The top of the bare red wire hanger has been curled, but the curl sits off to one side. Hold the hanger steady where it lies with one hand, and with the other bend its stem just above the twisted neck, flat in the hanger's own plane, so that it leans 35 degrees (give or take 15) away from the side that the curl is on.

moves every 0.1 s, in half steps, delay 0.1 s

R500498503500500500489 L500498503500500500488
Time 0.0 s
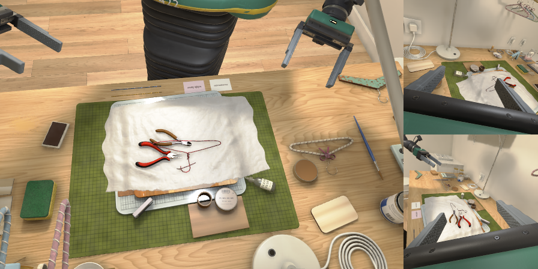C562 R429615351588530462477458412110e406545426 L577632361460538417409489539110e591529422

R511502500504504501500 L493502499501504499500
R528510494509512503487 L483508495504508493476
R548518488514520505500 L472516489507514487500
R561526486520526508489 L463522487510520484488
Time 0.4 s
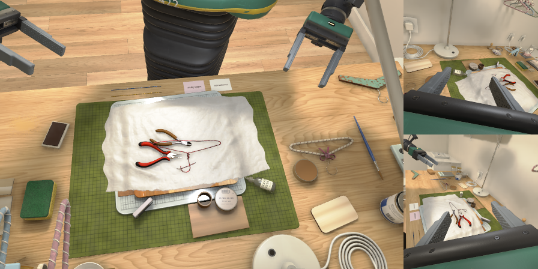C562 R433617350585533459472461412089e407543427 L574634360458542419410492543085e590529421

R569530486523528508500 L460526484510522484500
R570532485524528507490 L460528484511524483488
R568532485523528508500 L459528485511524483500
R566534486524530509489 L459526485511522483488
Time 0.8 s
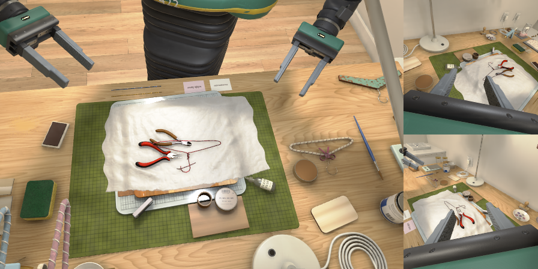C562 R448624346573545449456474414068e417535428 L566640356451553431418498557061e586528416

R566534486524530509500 L457526487511522483500
R565536487523530508490 L457526487510522481488
R565536487523530508500 L459528485510522481500
R563538486524530509489 L460528487511522483488
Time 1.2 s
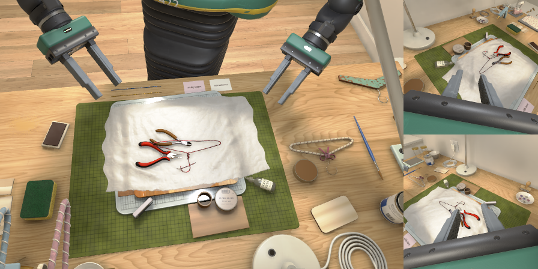C562 R462632343559558444439485422047e427530428 L557647353448564444428503570036e581528410

R563538486524530509500 L462528488511524483500
R562540488523530508489 L462528488510524481488
R559542488523528508500 L460528487510522481500
R559544488523528508490 L462530488511522483488
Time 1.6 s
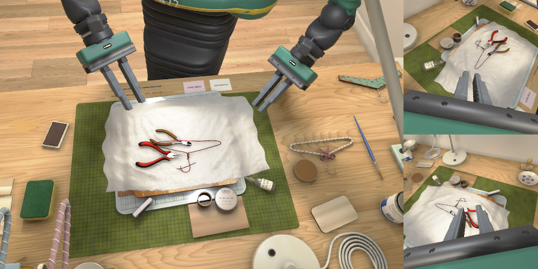C562 R476641340542571444425494435024e437529424 L549653349448574458442505581012e577528404

R558544486523530508500 L462530488511522483500
R556546488523530508500 L463530489510522481500
R556546488523530508500 L464530491510522481500
R554548488523530508500 L464530491511522483500
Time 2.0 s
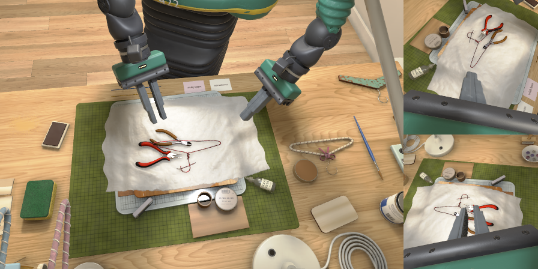C562 R488652337527583451413499451014e450533416 L541661346452584473457505590000e571531396

R549552486523530508500 L463530489510522481500
R546556486523530508500 L463532489510522481500
R538550489520526508500 L469528492510520484500
R528538494514520505500 L477522498507516487500
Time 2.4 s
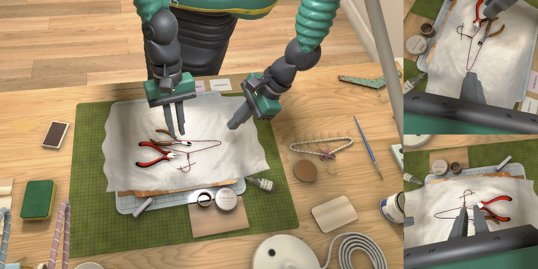C562 R499664334512592462404501471014e463542408 L534668343460591487473502596000e561535387

R517522497509512503500 L486512500503510491500
hold
L497496503500500500500
hold
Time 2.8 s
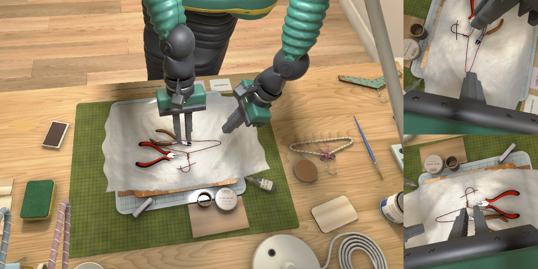C562 R502669333507594467402500479014e467549403 L531671343464593492479500598000e554537384

hold
hold
L500496503
R497494503 L499494504
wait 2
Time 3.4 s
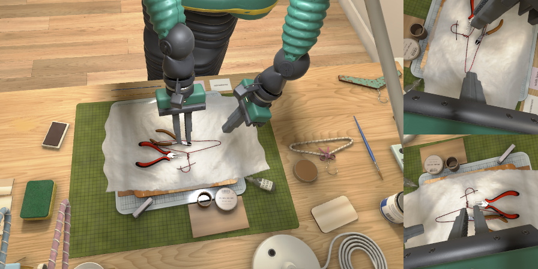C562 R502668333507594466402500479014e467549404 L531670343464593492479500598000e554537384

hold
R500502500 L487506496499500501500
R503506497 L473516491500500503500
R504512493 L466528486499500504500
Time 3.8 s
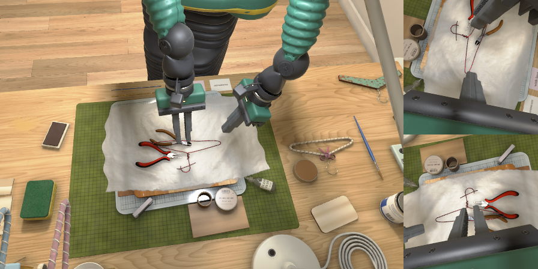C562 R502668333507594466402500479014e467549403 L530671343463593492479500598000e554537383

R504516490 L466536486499500504500
R505520491 L476538491497500506500
R507520490e497528483 L486536495497500506500
R507518493e494528483 L496526499
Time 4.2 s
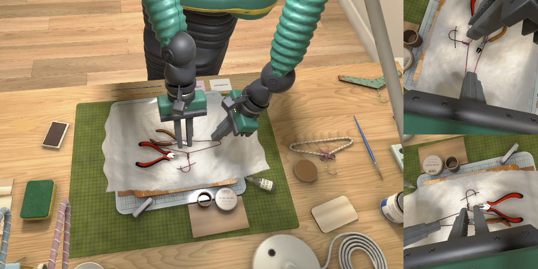C562 R503672331507594467402500479014e468553401 L524679340460591491479500598000e556544377

R504514493e497524486 L497516503
R503512494 L497508503500500500500
R501510496 L499504501
R503504497
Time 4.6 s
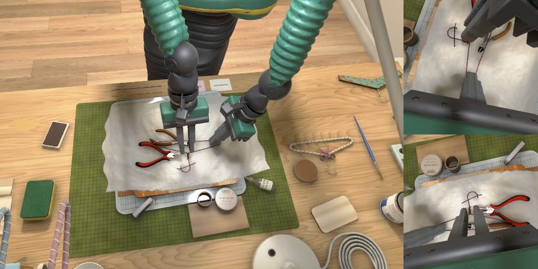C562 R505676329507594467402500479014e468558399 L523684339459591491479500598000e559549374

R501502499 L500502503
hold
hold
hold
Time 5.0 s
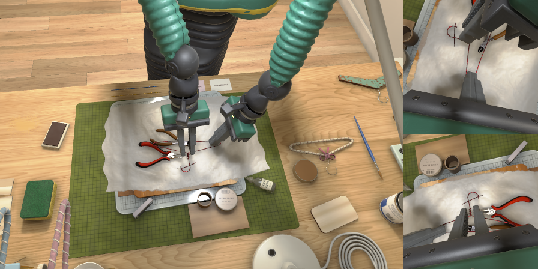C562 R505678328507594466402500479014e468559398 L523684339459591491479500598000e559549374

R501500493
R504504482
R505510477
R507514479
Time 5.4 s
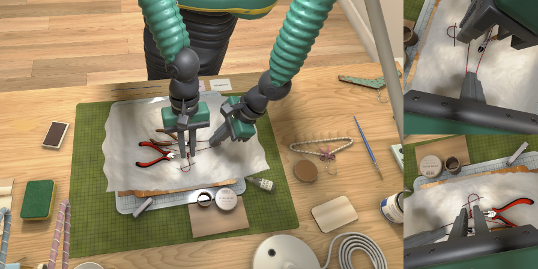C562 R505678326507594466402500479014e468561397 L523684339459591491479500598000e559549374

R505516483
R503516489
R501512496
R500508500
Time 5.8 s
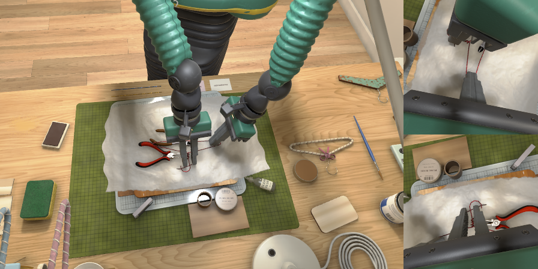C562 R507682322507594467402500479014e468567395 L523684339459591491479500598000e559549374

hold
R499500501
hold
R499498501500500500495
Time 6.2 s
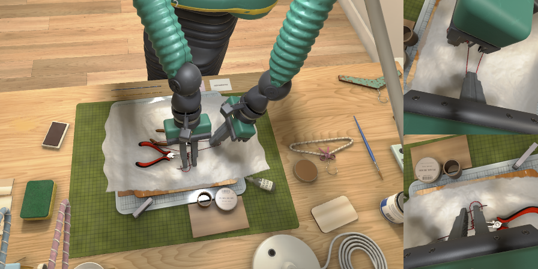C562 R507684322507594466402500479014e469568394 L523684339459591491479500598000e559549374

hold
R499496501500500500496
R500496503500500500497
hold
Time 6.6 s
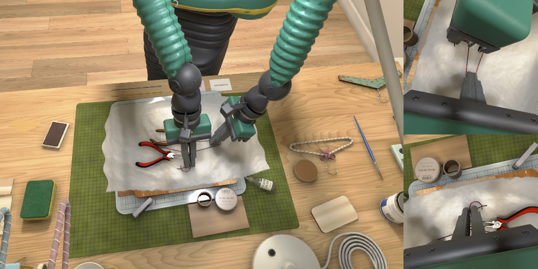C562 R507684322507594467402500479002e469568394 L523684339458591491479500598000e559549374

R499498501500500500497
hold
hold
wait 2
R500496503500492500500
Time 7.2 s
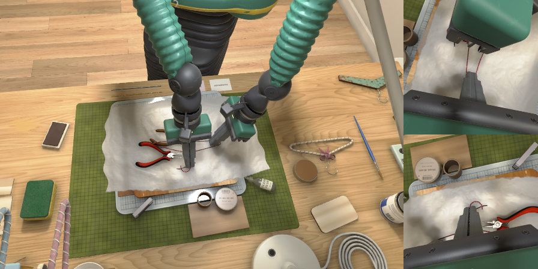C562 R507684322507594467402500479001e469568394 L523684339458591491479500598000e559549374

R501498501500482500500
R503498503501474499500
R503498503503468500500
R503498503503466500500
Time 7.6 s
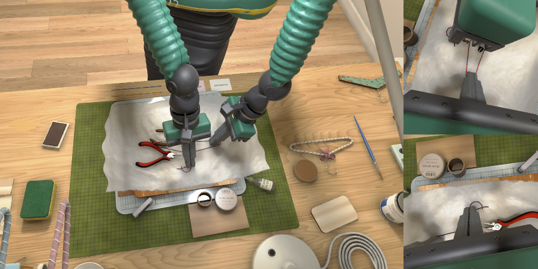C562 R507684322511594468405500468001e465569393 L523684339458590491479500598000e559549374

R501496504501466499500
R501496504501466499500
R501498504503464500500
R501498504503464500500
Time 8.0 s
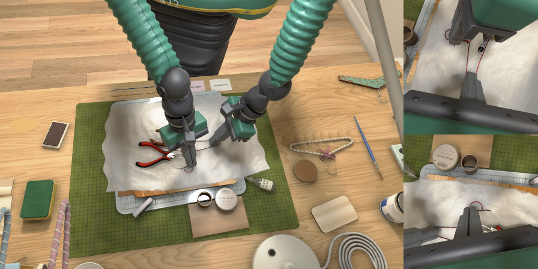C562 R508684323519595473416502446001e457573391 L523684339458590491479500598000e559549374

R501498504503466500500
R501498504501474499500
R500496503501480499500
R499496504
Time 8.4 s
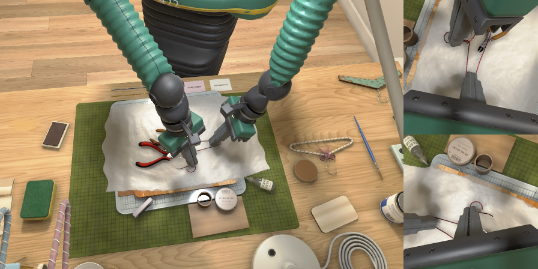C562 R509684323525595480431503428001e451579390 L523684339458590491479500598000e559549374

hold
hold
hold
R499498501500498500511
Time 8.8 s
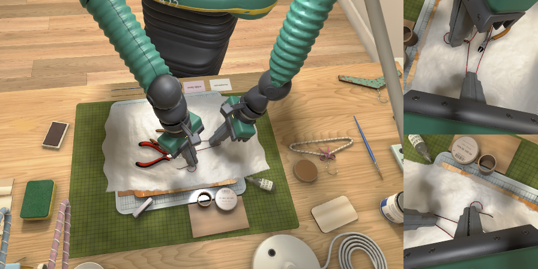C562 R509684323526595482434504425001e450580390 L523684339458590491479500598000e559549374

hold
hold
hold
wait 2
R500494503
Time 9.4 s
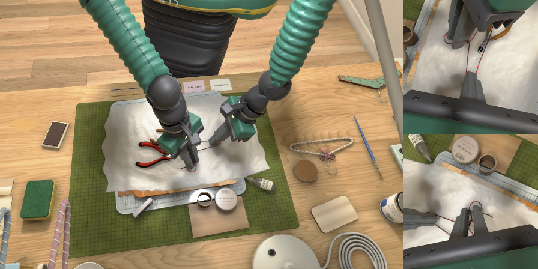C562 R509684323526595482435504424012e450580390 L523684339458591491479500598000e559549374

R500490503
R497480503499500501503 L499498501
R496468504 L500494503
R494452506500502500515 L500486503
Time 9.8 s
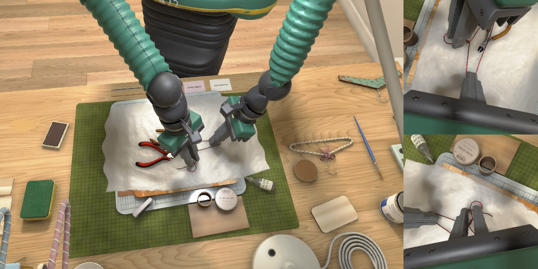C562 R509682324526595482435503424015e450579390 L523684339459591491479500598000e559549374

R489438512 L501474504
R481426517500500500518e482444516 L507458507500500500520
R475422523 L516440512
R474424527500500500518 L523430519500500500539
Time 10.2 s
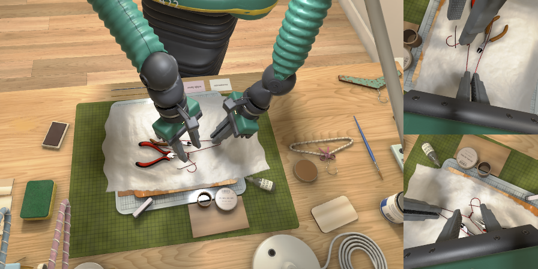C562 R506669326525595481434503425046e447569393 L524678340459591491479500598013e557545377

R472434529 L529426522
R474448525 L532434522500500500526
R479462519 L529448519
R488478513 L519468515
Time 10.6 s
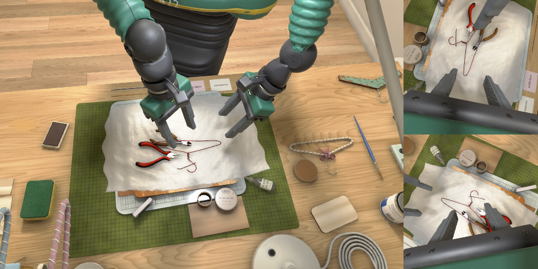C562 R501656331525595481434503425060e440557398 L531663344459591490479501598060e556534387

L507486507
R499496501
hold
hold
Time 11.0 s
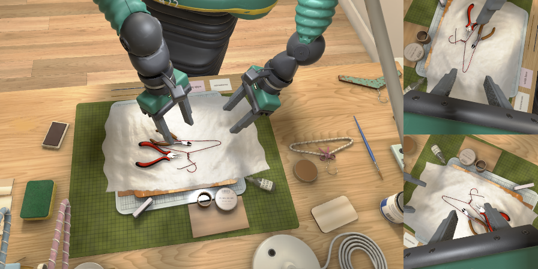C562 R500655331525595482434503425060e439555400 L532661345459591491479500598060e556531391

L500496503
hold
hold
hold
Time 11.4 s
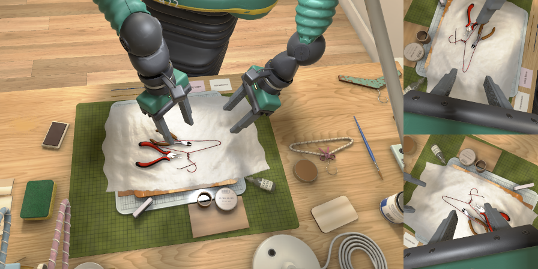C562 R500655331525595482434503425060e439555400 L533661345459591491479500598060e556531391

hold
hold
hold
hold
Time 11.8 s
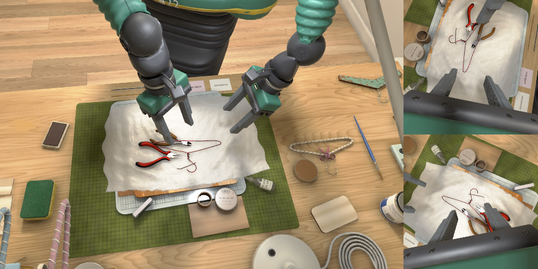C562 R500655331525595482434503425060e439555400 L533661345459591491479500598060e556531390

hold
hold
hold
hold
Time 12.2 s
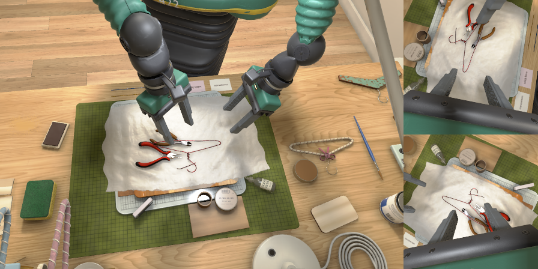C562 R500655331525595482434503425060e439555400 L533661345459591491479500598060e556531390

done
